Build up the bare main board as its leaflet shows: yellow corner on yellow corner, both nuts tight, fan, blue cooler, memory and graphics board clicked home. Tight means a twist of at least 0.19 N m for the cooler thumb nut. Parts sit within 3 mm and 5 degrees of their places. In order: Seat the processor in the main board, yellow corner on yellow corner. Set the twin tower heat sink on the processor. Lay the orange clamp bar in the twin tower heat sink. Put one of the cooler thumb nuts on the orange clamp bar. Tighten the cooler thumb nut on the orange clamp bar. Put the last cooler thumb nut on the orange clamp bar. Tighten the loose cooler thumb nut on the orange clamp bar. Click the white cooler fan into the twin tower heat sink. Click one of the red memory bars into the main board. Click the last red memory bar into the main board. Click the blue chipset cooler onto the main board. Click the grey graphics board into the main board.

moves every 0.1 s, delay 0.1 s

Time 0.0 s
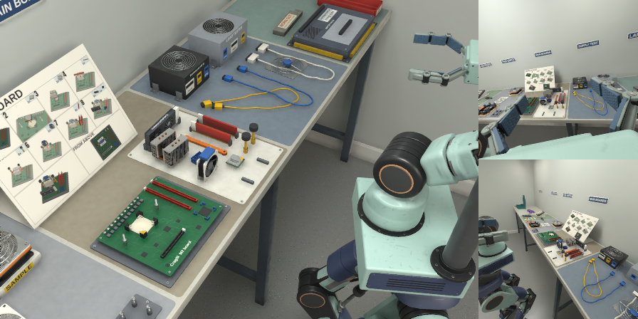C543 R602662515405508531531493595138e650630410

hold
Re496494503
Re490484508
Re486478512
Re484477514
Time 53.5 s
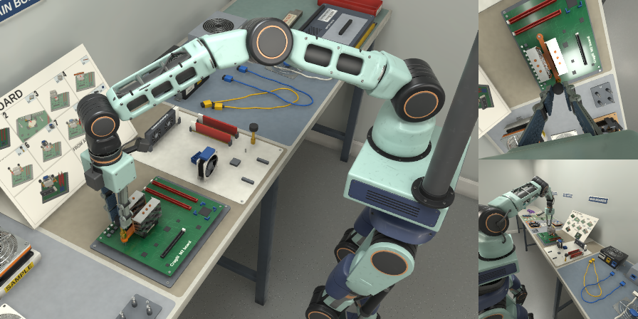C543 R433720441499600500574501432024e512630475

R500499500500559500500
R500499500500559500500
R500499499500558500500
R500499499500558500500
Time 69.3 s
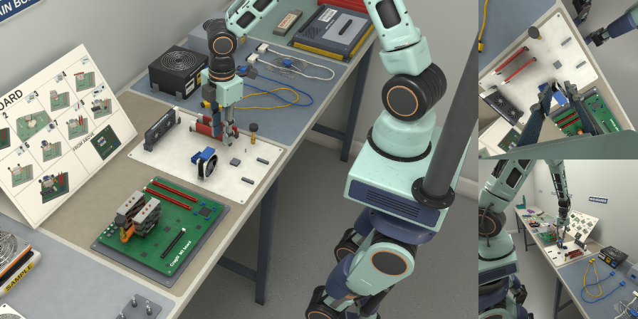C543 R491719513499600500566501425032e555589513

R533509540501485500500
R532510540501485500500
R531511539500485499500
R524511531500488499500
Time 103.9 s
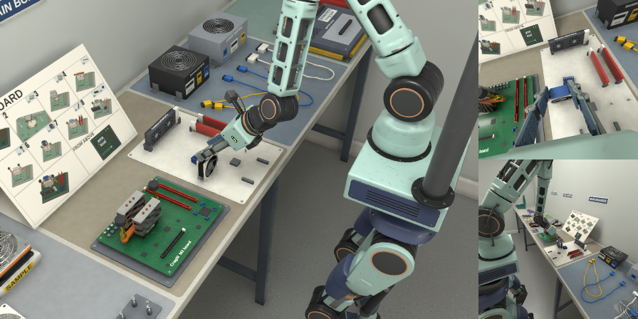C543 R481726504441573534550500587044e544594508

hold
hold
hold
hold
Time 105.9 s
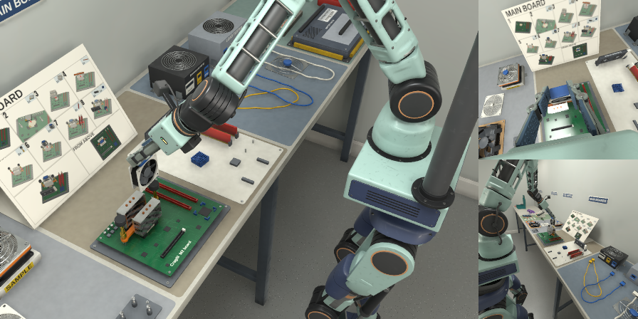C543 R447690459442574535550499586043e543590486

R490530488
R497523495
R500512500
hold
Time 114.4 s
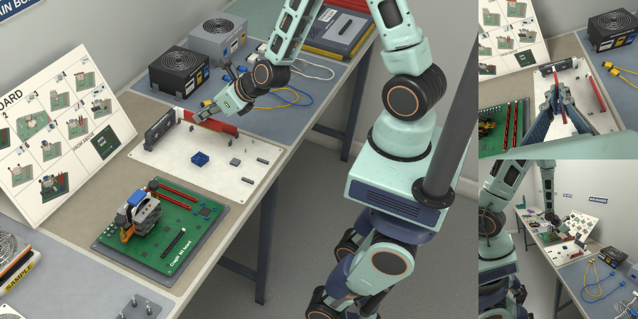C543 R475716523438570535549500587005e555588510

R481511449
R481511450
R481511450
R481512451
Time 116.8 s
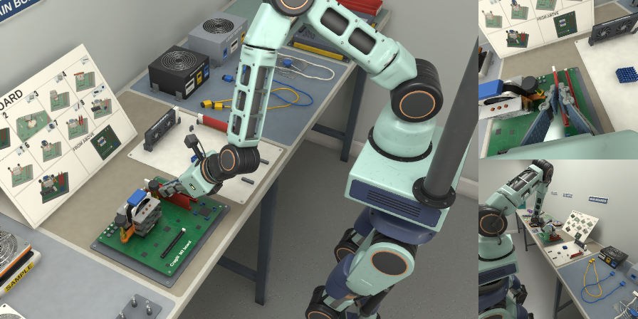C543 R456735476437569536549500587005e522612491

R500523501
R500522501
R500515500
R500507500
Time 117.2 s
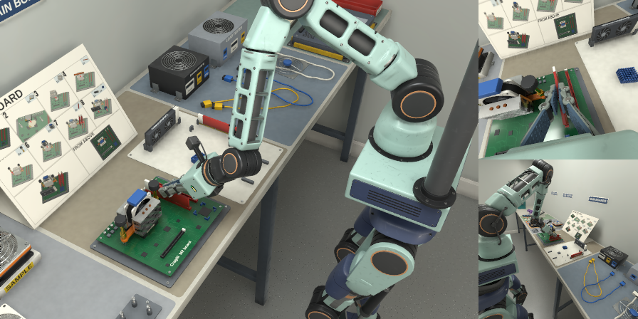C543 R456736476435567536549500587005e521613490

R500502500
R500499500
R500498500
hold
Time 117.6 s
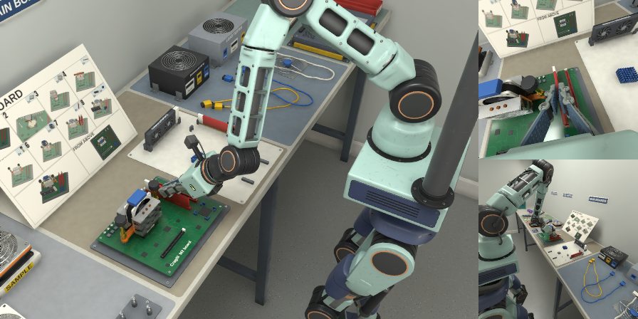C543 R456736476437569536549500587005e523612490

hold
R500500500500500500500
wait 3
R500500500500500500510
R500500500500500500507
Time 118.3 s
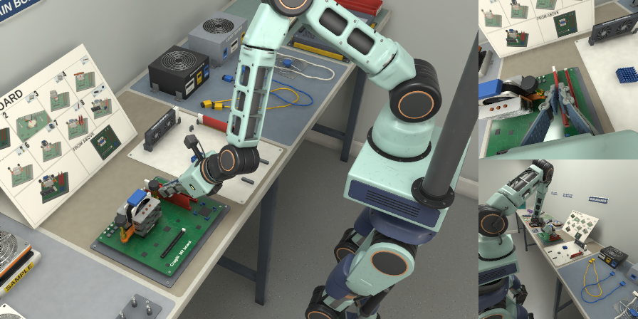C543 R456736476437569535549500587005e523611490

hold
hold
R500495500499500499500
R500483501499501498500
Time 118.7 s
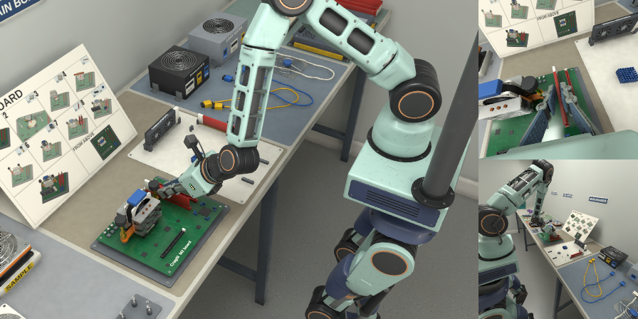C543 R456735476437569535549500587013e523611490

R500471505
R500462512
R500463522
R500476537
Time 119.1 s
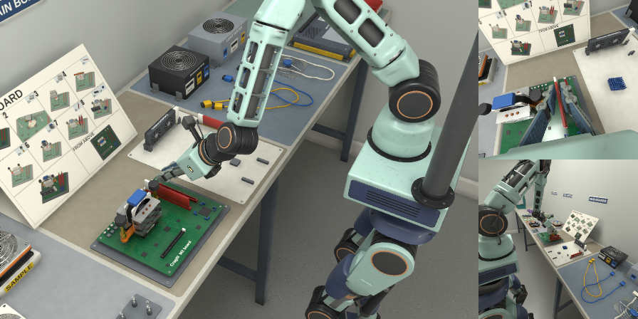C543 R456722480438570535550500587013e531602492

R500491547499500499500
R500503551
R503508551
R506510550500500499500
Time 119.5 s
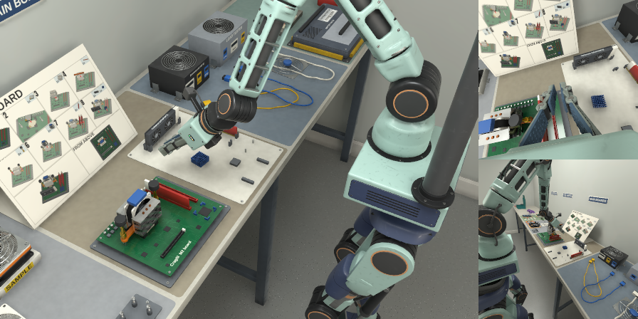C543 R457719500439571535550500587013e540595500

R510510550
R514510549
R519511546500500499500
R524511544
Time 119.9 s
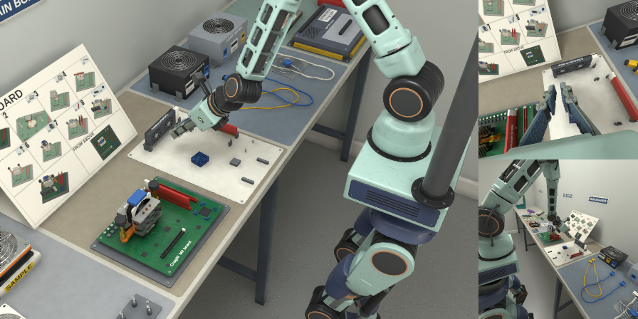C543 R462723521440572534550500587013e543596511

R529510542
R533510539499500499500
R534510536
R533510534
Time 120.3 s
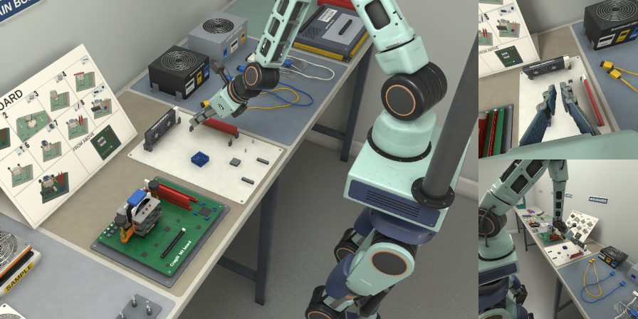C543 R475728539441573534549500587013e551597524

R530510531
R522510522
R513509513500500499500
R505505506
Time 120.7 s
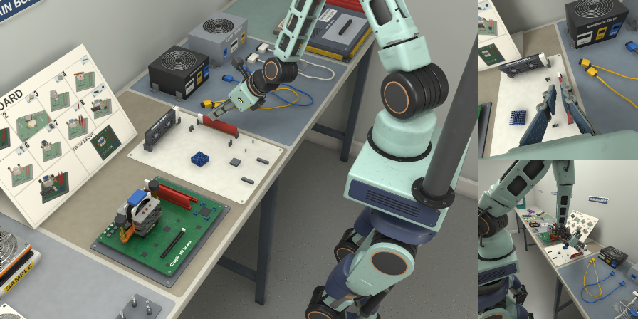C543 R486732550441573533549500587013e560600535

hold
R500500500500500500500
hold
hold
R500507499
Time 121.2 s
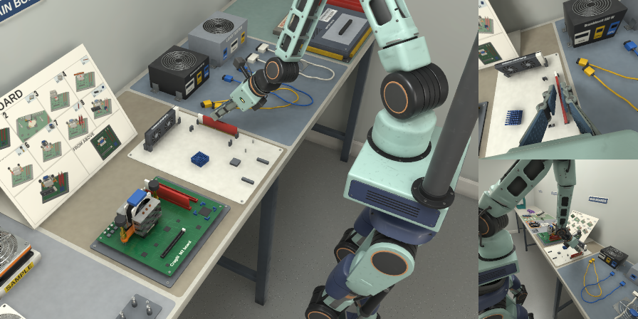C543 R487733551441574533549500587013e561600537

R500513499
R500515500
R500513501
R500509500
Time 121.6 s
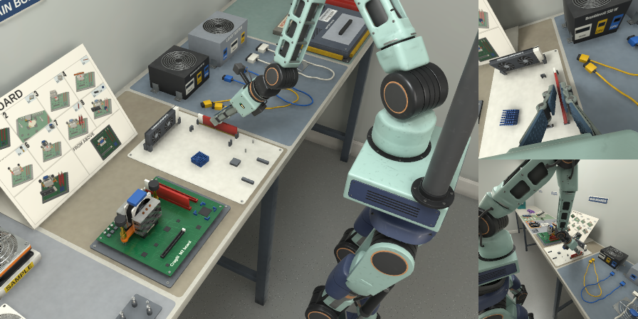C543 R487738551441574533549500587013e559604540

R500506500
hold
hold
R500500500500500500487
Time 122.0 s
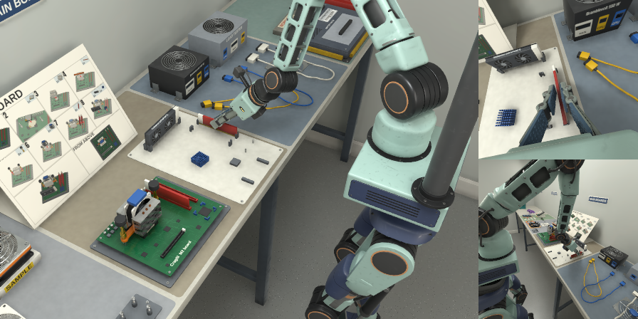C543 R487740551441574533549500587013e558607542

hold
hold
hold
hold
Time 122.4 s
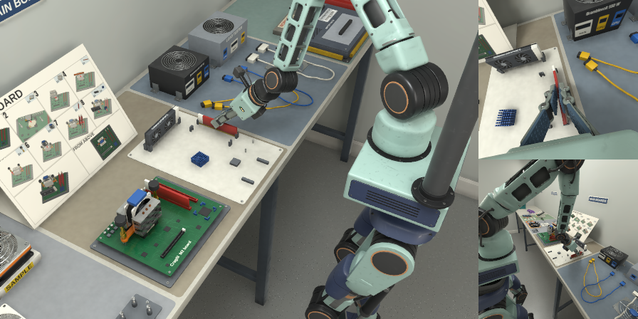C543 R487740551441574533549500587005e558607542

hold
hold
hold
R500486500
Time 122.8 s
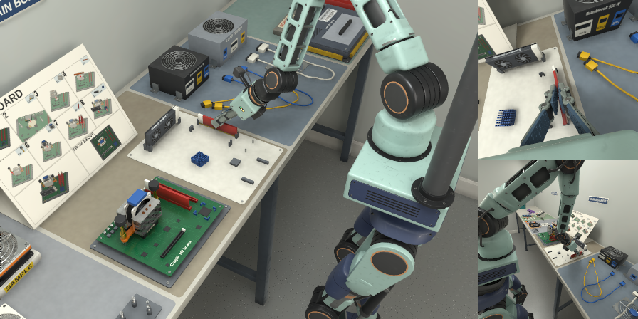C543 R487740551441574533549500587005e558607542

R499472499
R495460493
R487458486
R476469475e494476458
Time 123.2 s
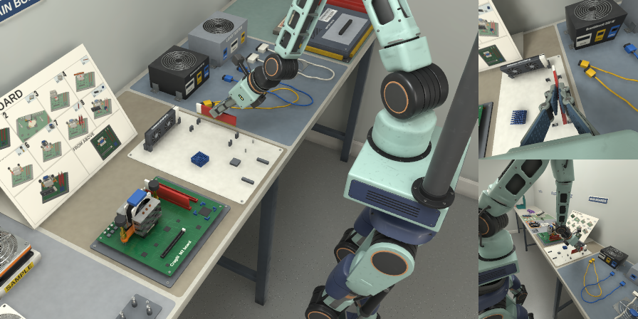C543 R485727549441574533549500587005e562598534

R467483466
R464496461
R465502458
R470505455
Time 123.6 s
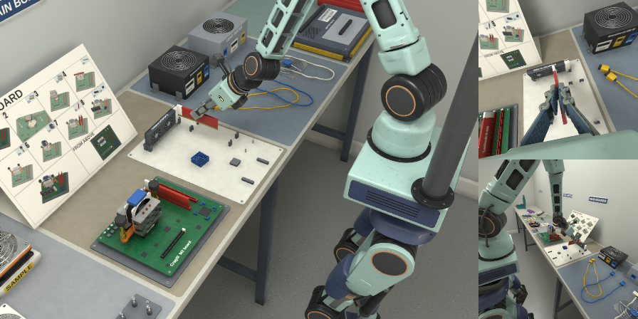C543 R471721535442574533549500587005e555592519

R474506453
R480506450
R485506448
R492505446
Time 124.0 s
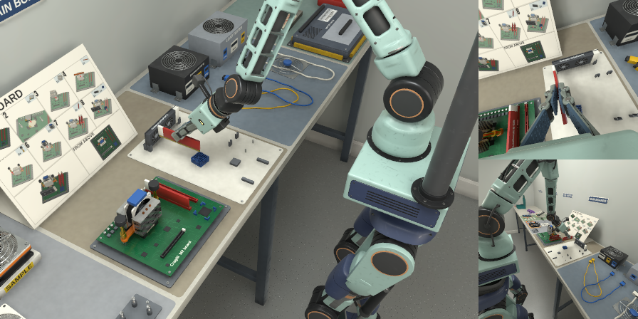C543 R461724514442574534549499587005e543596509

R498506445
R501508447
R501511452499500500500
R501515466
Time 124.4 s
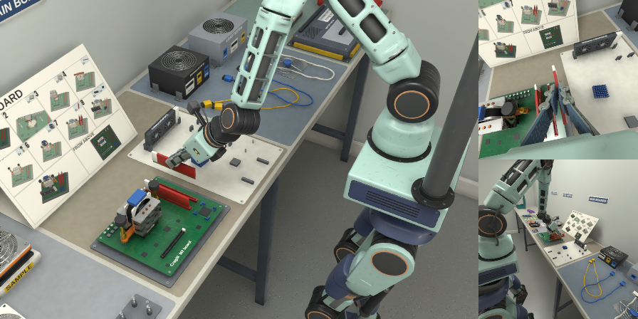C543 R460727491441574534549500587005e535599499

R500517480
R500511492
hold
hold
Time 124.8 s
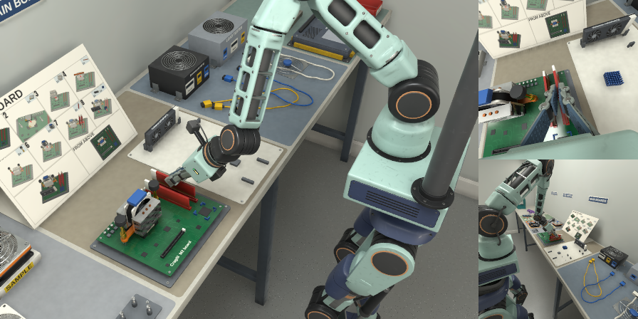C543 R460732483441574533549500587005e529605495

hold
R499502500
R500505500
R500506501
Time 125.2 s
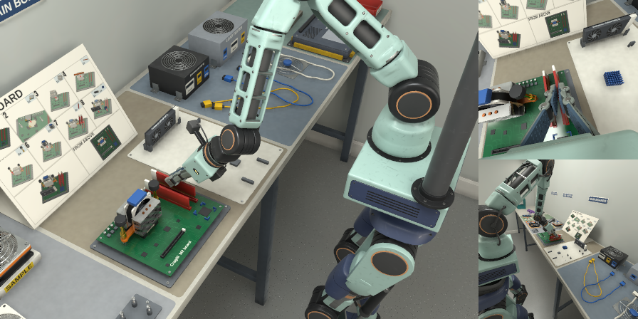C543 R460733483441574533549500587005e529605495

R500506501
R500505500
R500505500
hold
